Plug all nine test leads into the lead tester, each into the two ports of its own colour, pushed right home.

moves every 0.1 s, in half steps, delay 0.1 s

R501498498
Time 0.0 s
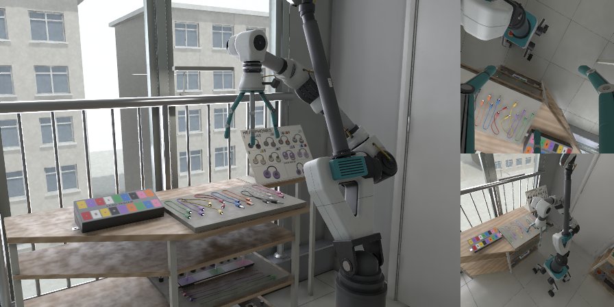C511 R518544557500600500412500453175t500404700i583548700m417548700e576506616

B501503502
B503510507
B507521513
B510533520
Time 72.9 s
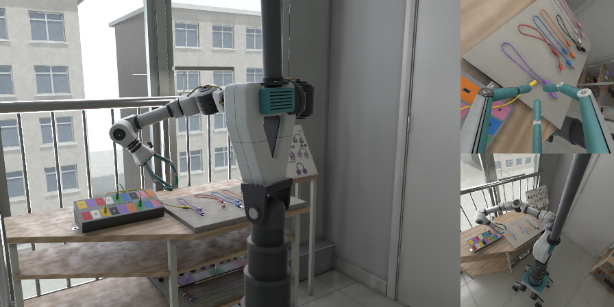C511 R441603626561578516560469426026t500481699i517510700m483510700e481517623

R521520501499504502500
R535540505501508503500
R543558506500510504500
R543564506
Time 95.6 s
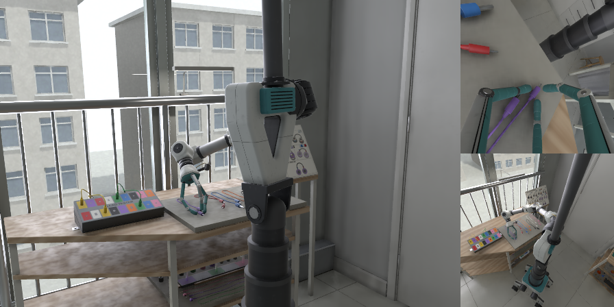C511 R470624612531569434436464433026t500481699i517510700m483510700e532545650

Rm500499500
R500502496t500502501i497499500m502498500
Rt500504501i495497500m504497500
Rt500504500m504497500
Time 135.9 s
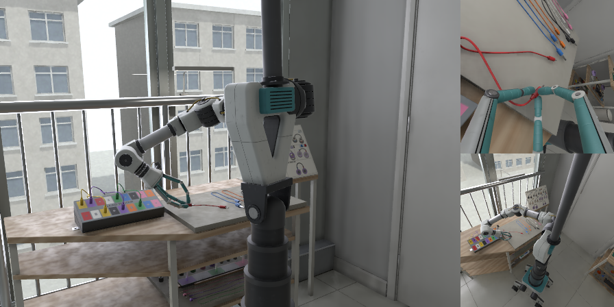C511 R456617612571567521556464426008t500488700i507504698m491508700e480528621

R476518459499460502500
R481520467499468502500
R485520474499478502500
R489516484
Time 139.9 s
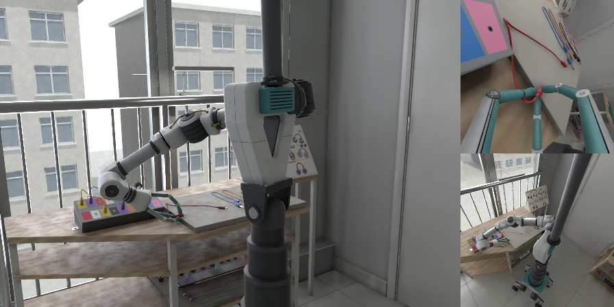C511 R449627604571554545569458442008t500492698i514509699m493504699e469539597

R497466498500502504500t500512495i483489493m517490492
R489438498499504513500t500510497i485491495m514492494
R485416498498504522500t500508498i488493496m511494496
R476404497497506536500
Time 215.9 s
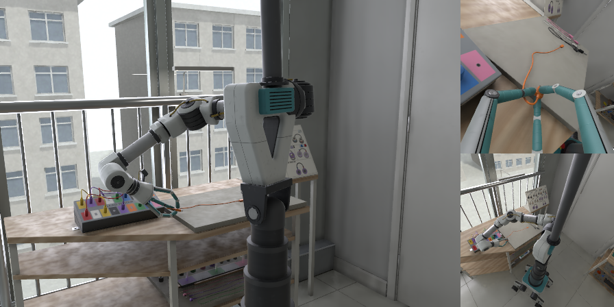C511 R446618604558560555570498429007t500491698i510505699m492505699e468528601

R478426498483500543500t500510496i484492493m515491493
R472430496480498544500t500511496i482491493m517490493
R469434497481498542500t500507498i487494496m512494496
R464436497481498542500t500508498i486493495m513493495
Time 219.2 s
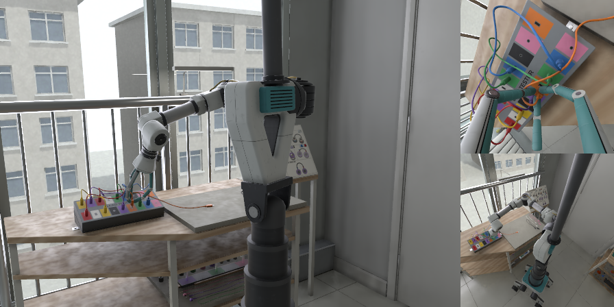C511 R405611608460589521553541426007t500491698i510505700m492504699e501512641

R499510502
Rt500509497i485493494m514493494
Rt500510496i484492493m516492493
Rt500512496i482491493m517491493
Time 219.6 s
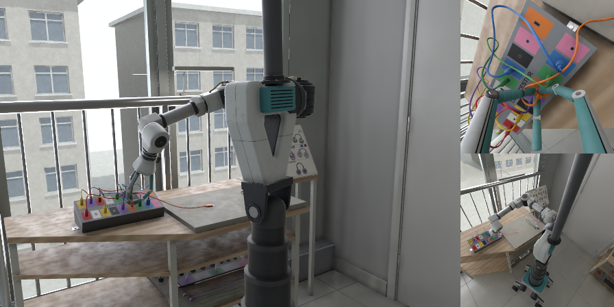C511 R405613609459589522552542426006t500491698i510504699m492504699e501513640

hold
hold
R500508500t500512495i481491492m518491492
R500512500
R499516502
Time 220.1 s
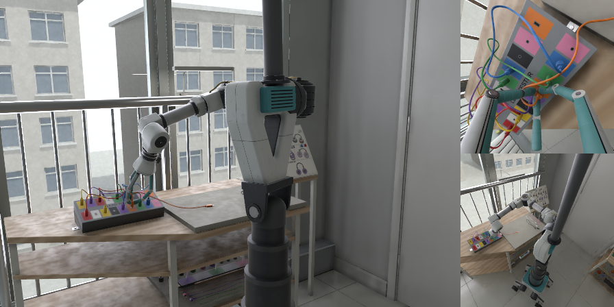C511 R405613609459589522552542426005t500492698i509504699m492503699e501514640

R499518502
hold
hold
hold
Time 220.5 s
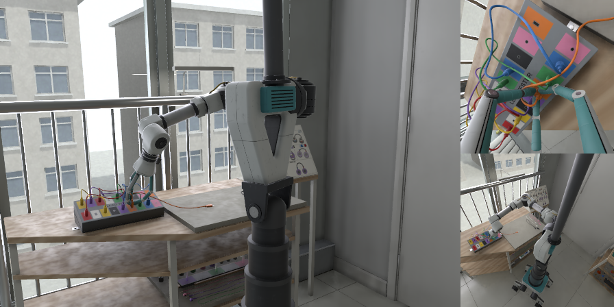C511 R405614609459589522552542426005t500491697i509504698m492502698e501514640

R501504498
R500496496t500508498i487494495m513495495
R499486494501504487500t500499500i498500499m502501499
R498480492503508476500t500493502i505504501m495506501
R498476487504508472500t500492502i505505501m494506501
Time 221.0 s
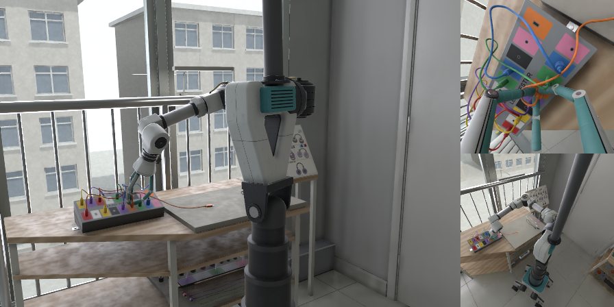C511 R405613609461589522553541426007t500491698i510504699m491503699e500514640

R501476484502508473500t500492502i505504501m494505501e458482469
R501482487t500497500i502502500m498502500e470484477
Ri501500500e484490488
Rt500501500m501500500
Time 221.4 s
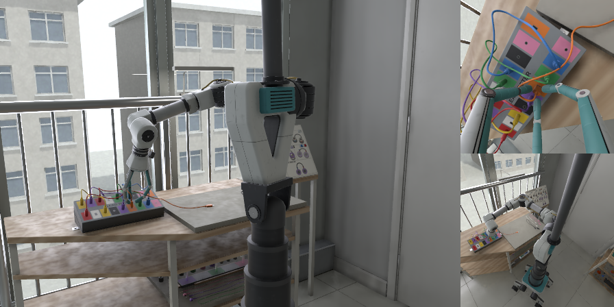C511 R406611608475594525555535424022t500482700i515509700m485509700e493511635

R501496498501500498500
R501498498
hold
hold
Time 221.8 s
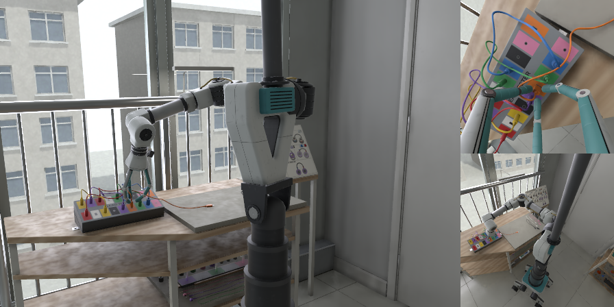C511 R406610608477594525555534424021t500483700i515509699m486509699e493510634

R497496498
R494496499t500503500i498499500m502498500
Rt500506500i496498500m504497500
Ri496498500m504497500
Rt500506500i496498500m504497500
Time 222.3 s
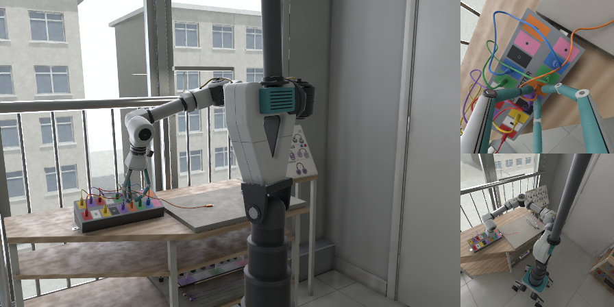C511 R405610608477594525555534424016t500486700i513508699m487507700e492510634

Rt500506500i496498500m504498500
Rt500506500i496498500m504498500
Rt500506500i496497500m505498500
R499498497t500501500i496497500m500499500
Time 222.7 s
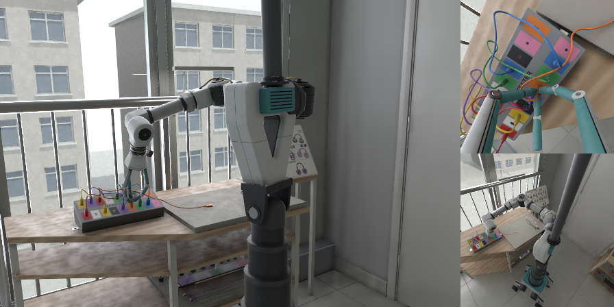C511 R405610608477594525555534424004t500493700i508505699m492505700e492510634

Rt500505498i495497498m506496498
Rt500510496i489494495m512493495
Rt500511496i489494495m513493495
hold
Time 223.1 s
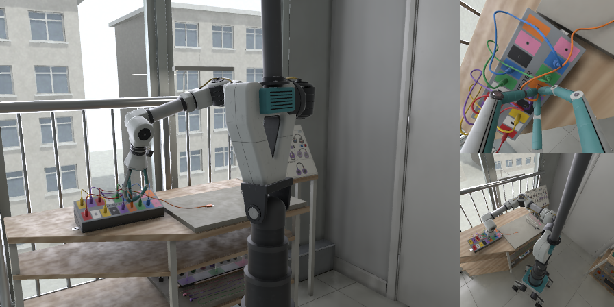C511 R405610608477594525555534424002t500495700i507504700m492505700e492510634

hold
R501502498
R502506501
R502512504
R500518507t500510496i488493495m513492494
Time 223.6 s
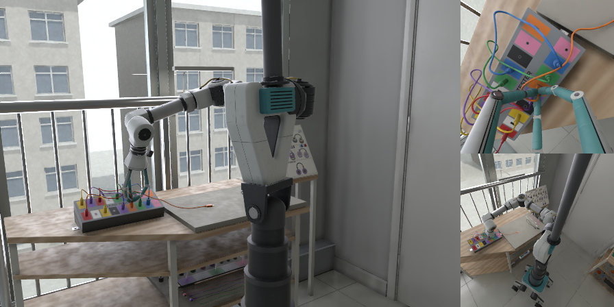C511 R405610608477594525555534424001t500496700i507504700m492505700e492510634

R499522509t500511496i486492495m515491494
R499524509t500512496i485491494m516491493
R499520506
R500518504
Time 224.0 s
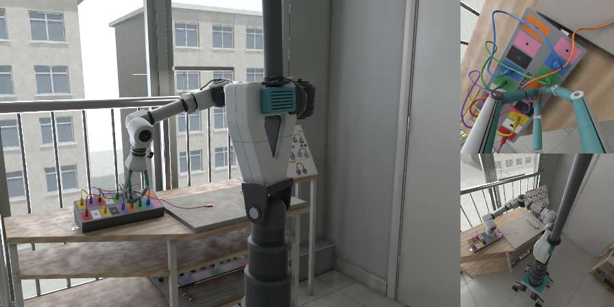C511 R405611609476594525555534424000t500497699i507504699m493504700e492511634

hold
hold
R500506500
R502498497500500500500
R502496497t500504498i491495496m509496496
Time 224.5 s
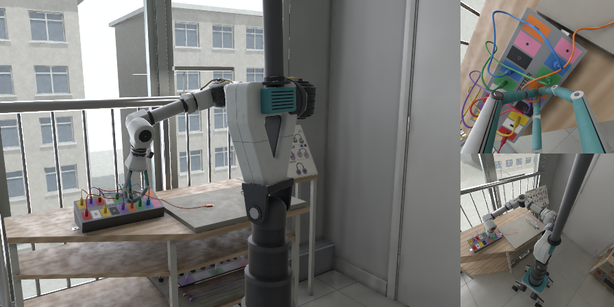C511 R405611609476594525555535424000t500497699i507504699m493503699e492511634

Rt500492500i502501499m498502499
Rt500483500i509506500m491508500
Rt500483501i511507501m489510501
Rt500488501
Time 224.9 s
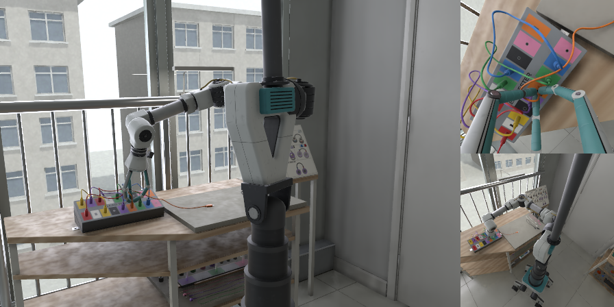C511 R405611609476594525555534424009t500489699i510505699m490504699e493511634

Rt500493501i503502500m497502500
hold
R499496497
R500494496
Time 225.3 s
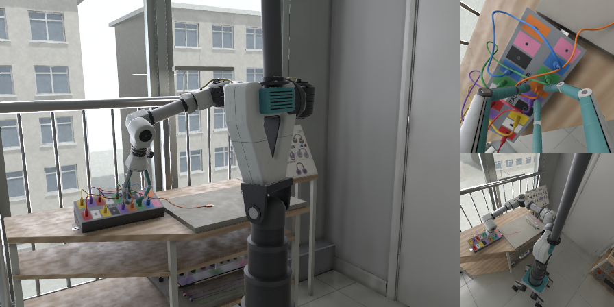C511 R405611609476594525555534424029t500478699i518510699m482510699e493511634

R500490496t500499500
R499486494500502496500
R499484494502504489500
R496476491501506479500t500499501
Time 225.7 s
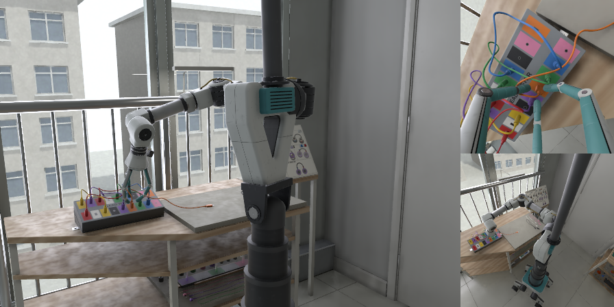C511 R405610608477594525555534424029t500479699i518510699m482510699e493510634

R496468488502508471500
R497456486502510463500t500500501
R503446483502510459500
R515430483502506459500
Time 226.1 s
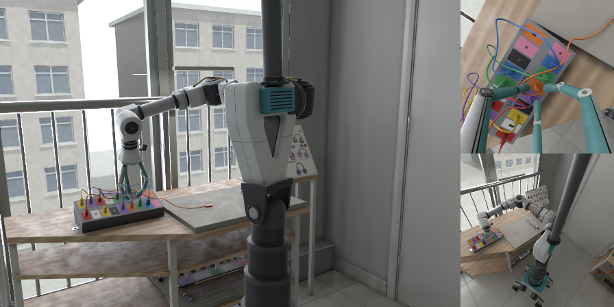C511 R406605607494596527556526421029t500478700i518510699m482510699e487509629

R532418487499502460500t500501499
R554414501498496458500
R574420513496494457500
R593438529494492456500
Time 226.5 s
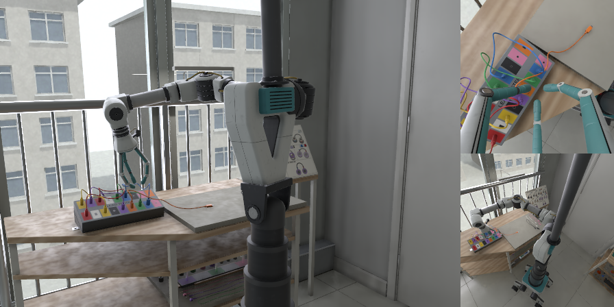C511 R413592606516595527560512421028t500480699i518510699m482510699e481505622

R604456541494494456500
R610478550493494458500e528478527
R613494556495494459500e533482530
R612510558495494459500e533494530
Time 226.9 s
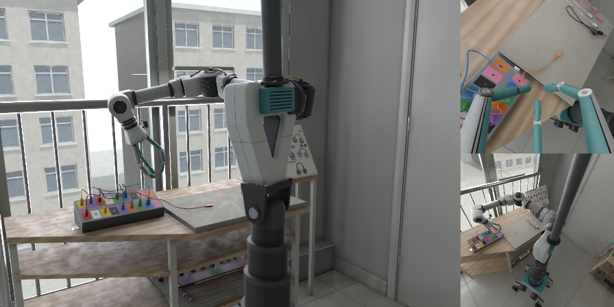C511 R431585613537589525564494423028t500480699i518510699m482510699e485501625

R611526560495494459500e525502525
R605540558493494458500e516516519
R597552556494492461500e509526515
R587564549494494464500
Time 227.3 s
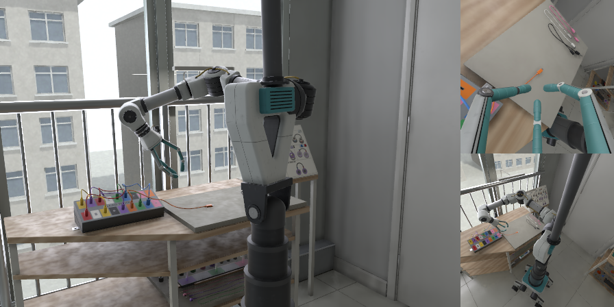C511 R450589623556580524564477426028t500480699i518510699m482510699e489499630

R572568543496494469500
R555564529498496477500
R539554517498496485500
R522538509500498493500
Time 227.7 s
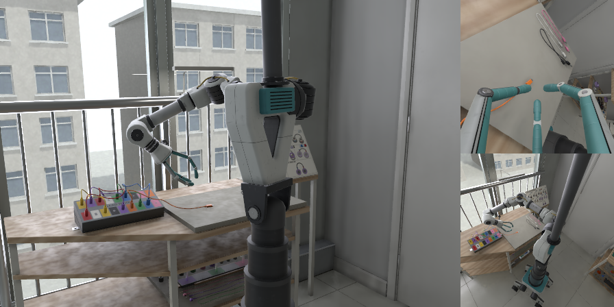C511 R462599631568570524561465429028t500480699i518510699m482510699e490507632

R512526503
hold
hold
hold
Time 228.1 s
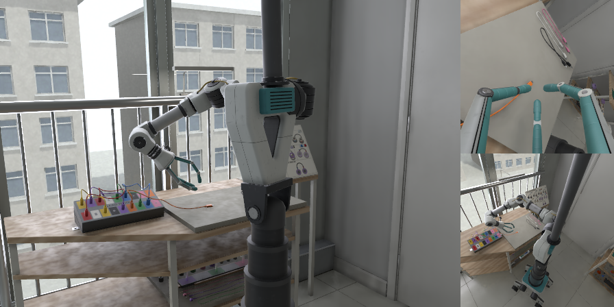C511 R464604632569568524561463430028t500480699i518510699m482510699e490510632

hold
R508508498501498498500
R519520500501496498500
R533544504502494497500
R541560506502494497500
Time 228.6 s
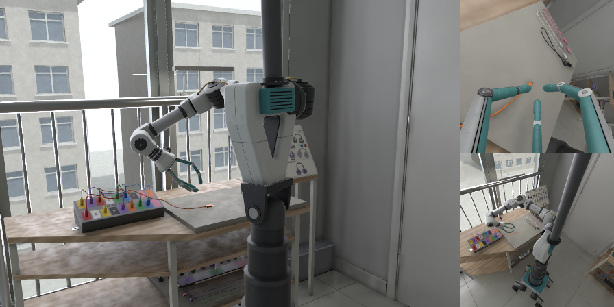C511 R466606632569568525562463430028t500480699i518510699m482510699e491511633

R541566506500494496500
R532560506
R520546503501496498500
R512530500
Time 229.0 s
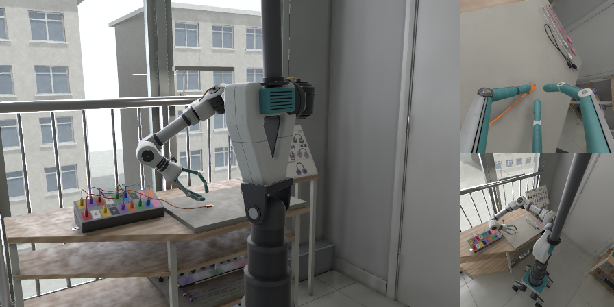C511 R472616634570566527563462432028t500480699i518510699m482510699e492516634

hold
hold
hold
hold
R511502502499502502500
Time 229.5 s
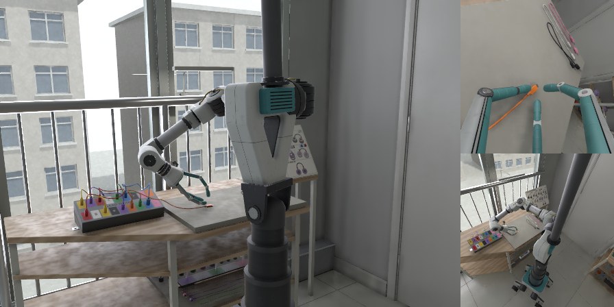C511 R473619634570566529563463432028t500480699i518510699m482510699e492519634

R518508504498502503500
R524516508497502505500
R522522507
R515524502
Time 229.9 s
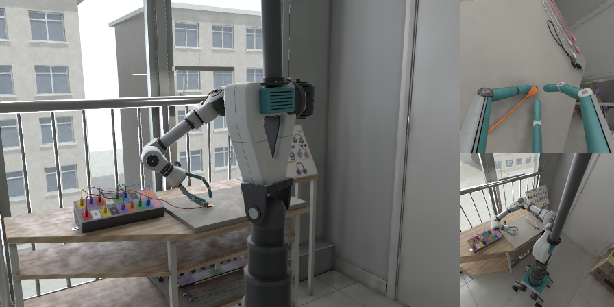C511 R475621635569567527563463432028t500480699i518510699m482510699e494519636

R509520501
R503512499
hold
R502502497
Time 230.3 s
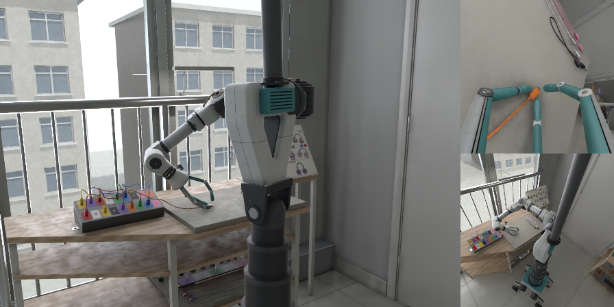C511 R477624636568568527563463432027t500481699i518510699m482510699e495521637

R502502497t500501501i498499500m502499500
Rt500507501i493496500m507496500
Rt500501500i497498499m502498499
Rt500504498i494496498m505496498
Rt500504499i494497499m505497499
